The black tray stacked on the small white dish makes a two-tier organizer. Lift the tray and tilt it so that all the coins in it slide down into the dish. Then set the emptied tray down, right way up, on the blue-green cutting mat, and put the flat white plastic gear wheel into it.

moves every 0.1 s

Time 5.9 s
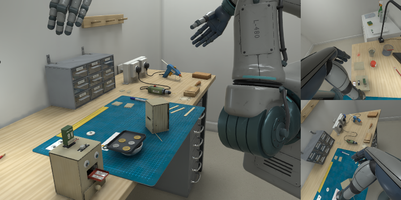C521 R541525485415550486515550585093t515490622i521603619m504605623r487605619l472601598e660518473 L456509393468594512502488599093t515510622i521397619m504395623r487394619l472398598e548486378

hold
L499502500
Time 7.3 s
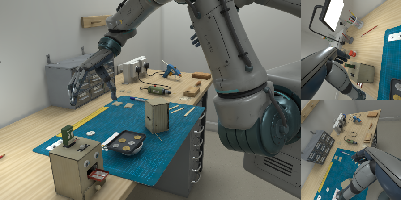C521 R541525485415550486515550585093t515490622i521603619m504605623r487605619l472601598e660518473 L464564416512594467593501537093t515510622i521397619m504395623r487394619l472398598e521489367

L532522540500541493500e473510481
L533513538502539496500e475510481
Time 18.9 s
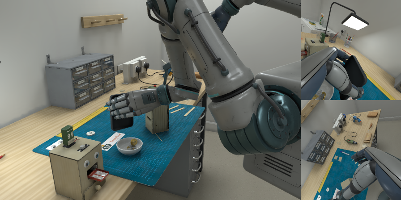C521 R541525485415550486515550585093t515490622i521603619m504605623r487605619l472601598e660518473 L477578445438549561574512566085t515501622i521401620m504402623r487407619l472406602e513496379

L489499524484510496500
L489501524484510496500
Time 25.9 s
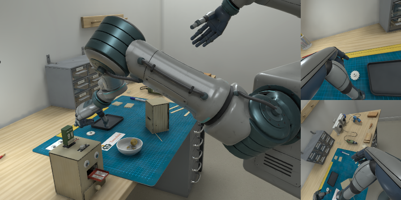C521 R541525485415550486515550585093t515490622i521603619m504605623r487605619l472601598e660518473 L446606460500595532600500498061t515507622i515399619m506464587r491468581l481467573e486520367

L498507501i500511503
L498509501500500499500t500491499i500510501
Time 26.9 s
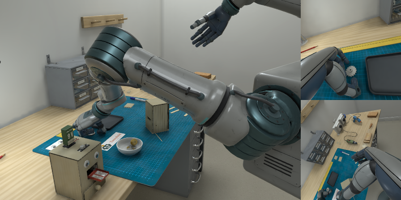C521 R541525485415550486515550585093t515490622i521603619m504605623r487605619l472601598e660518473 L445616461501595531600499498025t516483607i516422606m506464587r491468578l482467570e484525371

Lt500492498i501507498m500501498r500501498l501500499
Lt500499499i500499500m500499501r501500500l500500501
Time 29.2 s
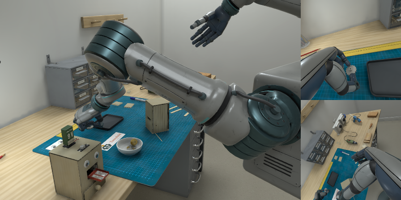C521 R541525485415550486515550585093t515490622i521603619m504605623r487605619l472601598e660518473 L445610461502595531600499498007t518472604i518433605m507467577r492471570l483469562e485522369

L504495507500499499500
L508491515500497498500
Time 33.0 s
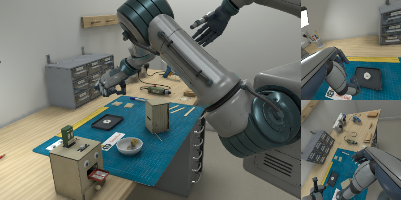C521 R541525485415550486515550585093t515490622i521603619m504605623r487605619l472601598e660518473 L464582473491594532598503518020t517479605i517424605m507464586r491469579l482468570e500507380

L501500500
hold
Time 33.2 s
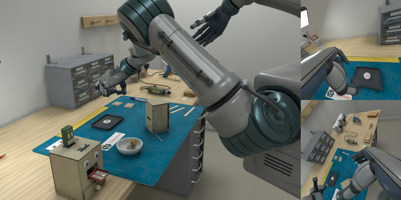C521 R541525485415550486515550585093t515490622i521603619m504605623r487605619l472601598e660518473 L465582473491594532598503518020t517479605i517424605m507464586r491469579l482468570e500507380

hold
hold
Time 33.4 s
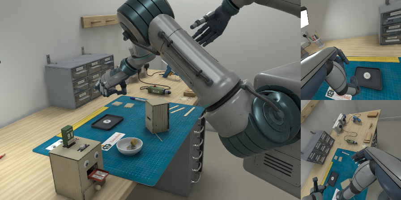C521 R541525485415550486515550585093t515490622i521603619m504605623r487605619l472601598e660518473 L465582473491594532598503518020t517479605i517424605m507464586r491469579l482468570e500507380

hold
hold
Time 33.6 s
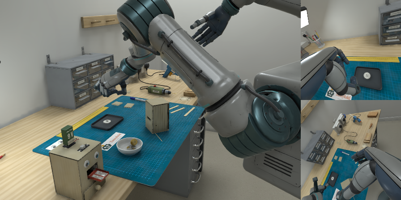C521 R541525485415550486515550585093t515490622i521603619m504605623r487605619l472601598e660518473 L465582473491594532598503518020t517479605i517424605m507464586r491469579l482468570e500507380

hold
hold
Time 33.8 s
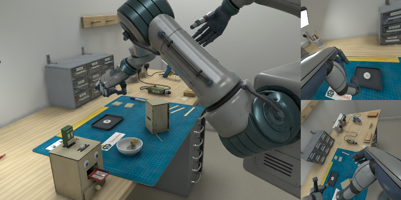C521 R541525485415550486515550585093t515490622i521603619m504605623r487605619l472601598e660518473 L465582473491594532598503518020t517479605i517424605m507464586r491469579l482468570e500507380

done
